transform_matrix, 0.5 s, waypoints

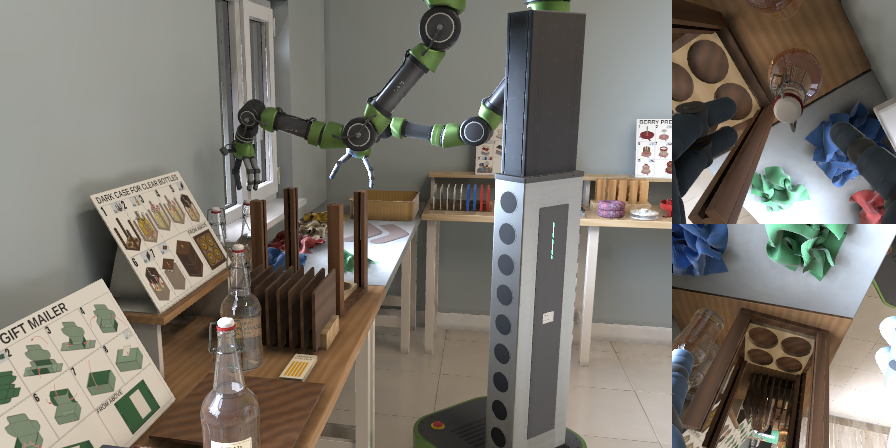R 536 235 1084, -19 37 -91, -56 -80 -21, 126, tips 0 -75 145, 12 74 146, -12 74 146. L 501 668 1104, -11 2 -99, 99 12 -11, 66, tips 0 42 145, 12 -41 146, -12 -41 146. Base. Camera -1381 1468 1414, 84 -51 -21, -52 -85 -1
right matrix: 0.808 -0.557 -0.193 0.536 -0.466 -0.804 0.370 0.235 -0.361 -0.209 -0.909 1.084; gripper: 0.126; thumb: 0.000 -0.075 0.145; index: 0.012 0.074 0.146; middle: -0.012 0.074 0.146
left matrix: -0.113 0.988 -0.109 0.501 0.993 0.116 0.020 0.668 0.032 -0.106 -0.994 1.104; gripper: 0.066; thumb: 0.000 0.042 0.145; index: 0.012 -0.041 0.146; middle: -0.012 -0.041 0.146
base: 0.000 0.000 0.000

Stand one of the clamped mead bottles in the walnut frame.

left matrix: -0.174 0.981 -0.087 0.503 0.985 0.174 -0.012 0.665 0.004 -0.088 -0.996 1.083; middle: -0.012 -0.042 0.146
